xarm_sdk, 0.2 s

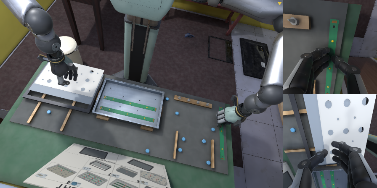R 450 -241 947, 1 0 -100, -100 0 -1, 10, tips 0 -15 145, 23 13 146, 0 13 146, -23 13 146. L 435 549 867, -1 1 -100, 0 100 1, 2, tips 0 12 145, 23 -9 147, 0 -8 147, -23 -8 147. Base. Camera 791 114 1608, -48 -1 -88, -21 97 11
right.set_servo_cartesian([449.8, -241.4, 947.0, -179.6, 0.2, -90.2])
right.set_gripper_position(66)
right.move_thumb(0.0, -14.5, 144.8)
right.move_index(23.0, 13.1, 146.4)
right.move_middle(0.0, 13.0, 146.3)
right.move_ring(-23.0, 13.1, 146.4)
left.set_servo_cartesian([435.2, 548.7, 866.6, 179.7, -0.6, -179.8])
left.set_gripper_position(15)
left.move_thumb(0.0, 11.7, 145.3)
left.move_index(23.0, -9.3, 146.6)
left.move_middle(0.0, -8.2, 147.1)
left.move_ring(-23.0, -8.2, 146.9)
base.move(0.0, 0.0, 0.0)

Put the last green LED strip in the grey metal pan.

right.set_servo_cartesian([450.0, -241.3, 946.9, -179.6, 0.2, -90.2])
right.set_gripper_position(70)
right.move_thumb(0.0, -15.5, 145.4)
right.move_index(23.0, 13.6, 146.5)
right.move_middle(0.0, 13.7, 146.5)
right.move_ring(-23.0, 13.7, 146.5)
left.set_servo_cartesian([435.1, 549.2, 872.7, 179.6, -0.7, -179.8])
left.set_gripper_position(0)
left.move_thumb(0.0, -3.3, 138.2)
left.move_index(23.0, -0.7, 143.5)
left.move_middle(0.0, -0.2, 143.6)
left.move_ring(-23.0, -1.3, 143.8)
base.move(0.1, 0.0, 0.0)
